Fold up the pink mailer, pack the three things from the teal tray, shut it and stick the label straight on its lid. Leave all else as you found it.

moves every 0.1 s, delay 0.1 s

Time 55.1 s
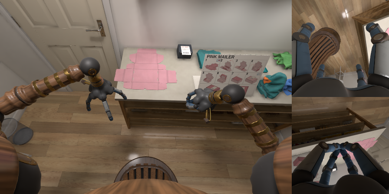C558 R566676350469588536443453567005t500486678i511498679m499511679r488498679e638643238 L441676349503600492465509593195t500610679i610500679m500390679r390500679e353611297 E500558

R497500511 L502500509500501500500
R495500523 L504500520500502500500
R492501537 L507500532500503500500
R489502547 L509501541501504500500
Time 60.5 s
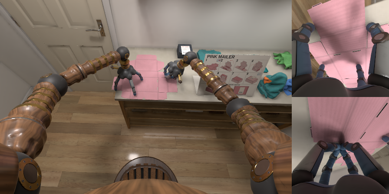C558 R543709430462589525424454547005t500487676i510500677m499511678r488498678e607636315 L467708408503600494453507588195t500610678i610500679m500390679r390500679e399616334 E500558

R498501466498488499500t500515490i477501483m500475481r525500482 L509501473498489499500
R499500468499493499500t500508495i486501491m499484490r516500490 L504501472499494499500t500496501e491508490
R499500469499497500500t500502499i496500497m499493496r507500496 L500501471e489506490
R499500471t500497501i503500501m499500500r499501500 L499501472498500499500e490506490
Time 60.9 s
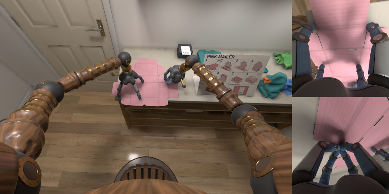C558 R542710416460590518417456534002t500488675i509500675m498509676r490498676e612639307 L471708397505600495438507579195t500610679i610500679m500390679r390500679e394621328 E500558

R499501475t500506497i490500494m500488493r512501493 L499501475
R499501479t500515492i477500485m500475484r525501484 L499501480
R499501484t500520489i471500481m500470479r530501479 L499501484
R499500490m501470479 L499501490
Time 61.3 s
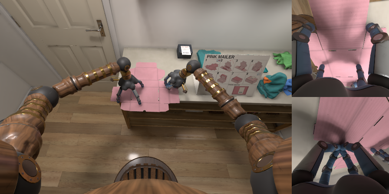C558 R542710406459590517417456534002t500489675i509500675m498510677r489498677e615644299 L471708387505600495438507578195t500609679i610500679m500390679r390500679e389624324 E500558

Rt500519489i472500481m501470479r530501480
Rt500519489i471499480m501469479
Rr531501479 L500501499
R500501500t500520488m502468478 L499501499
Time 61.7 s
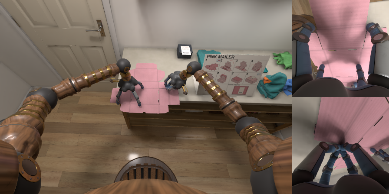C558 R542710404459590517417456534000t500490676i508501677m498510678r490499678e615645297 L471708385505600495438507578195t500610679i610500679m500390679r390500679e388624323 E500558

R502499504i470499479m502468477r532501478 L496499503
R504496507 L492496507
R505491507t500520487r532501477 L490493508
R503487504t500521487i469499478m502467477 L491489507t500501499
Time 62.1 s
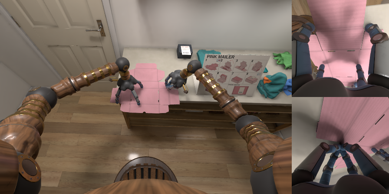C558 R544709406459590516417456534000t500490677i508501678m498510679r490499679e615644298 L469707387505600494438508578195t500607680i610500679m500390679r390500679e387623323 E500558

R502485501 L495484503t500502499
R499485499r533501476e504493506 L497481501t500503499
R491490495499503504500i469499477m502466476 L497479503
R481495491497507508500 L494478507t500501500
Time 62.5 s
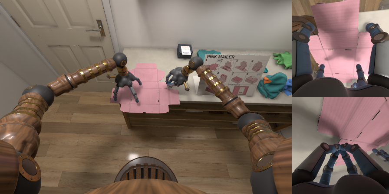C558 R544703406459590517417456534000t500490678i508501678m498510679r490499679e617641300 L467700388506600494438509578195t500609679i610500679m500390679r390500679e385621324 E500558

R482499491497506507500t500515490i476499484m501474482r525501483 L493485509
R492499495t500509494i485499490m501483489r516502490
Rt500503498i494499496m501492495r507501496
Rt500501499i497499498m501495497r505501497
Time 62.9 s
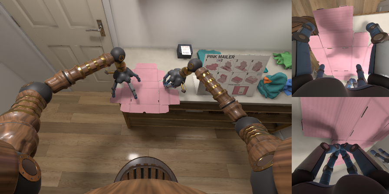C558 R538702404453587517423451541002t500489678i509501679m498510680r489499679e615645297 L465695391506600493439509578195t500610679i610500679m500390679r390500679e385618325 E500558

R498499498500501501500r505501497 L498498502
R480498489497506508500 L487492522501500501500
R460497480493511516500 L474485544501500503500
R458497479492512516500 L472484547501500503500
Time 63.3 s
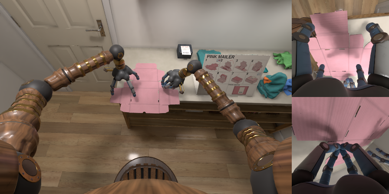C558 R532702401447583517430446547004t500488679i510501679m498511680r488499680e613647295 L461693398504600494439507579195t500610679i610500679m500390679r390500679e385616327 E500558

R466497483493510513500 L477488539501500502500
R471498485494508512500m501494496e484514487 L479490534e511483515
R471498485494507512500r505500496e484513487 L480491532502500502500
R471498485493507512500e482513487 L480490533
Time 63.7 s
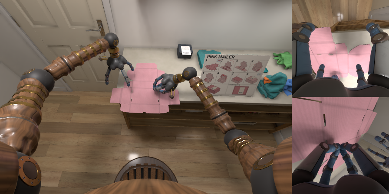C558 R516701394434573517450440563004t500488679i510501679m498512680r488499680e605657286 L451689416502600494438506579195t500610679i610500679m500390679r390500679e390608334 E500558

R471499485493507512500i496499497r505500497e481513487 L481491533502500502500
R471499485493506512500 L480491533502500502500
R472499485492506511500 L481491533502500502500
R478503487494505508500t500502498i496500498m501495497 L481490533502500502500
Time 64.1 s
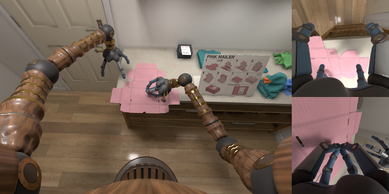C558 R503700388423562517468440574004t500488679i510500678m498511679r488499679e596663279 L442685431499600495438503579195t500610679i610500679m500390679r390500679e396601340 E500558

R484508489497502505500 L482491531502500502500
R490511492499501503500 L485492526502500502500
R494512494 L489494518
R498507496 L494497509
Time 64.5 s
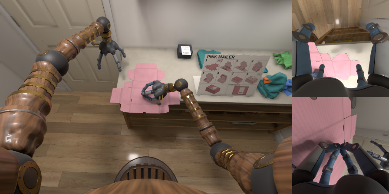C558 R496704384420557517475442578005t500487678i510500679m498511679r488499679e589667273 L435682445498600496439501579195t500610679i610500679m500390679r390500679e408595346 E500558

L498498502501500501500
hold
hold
hold
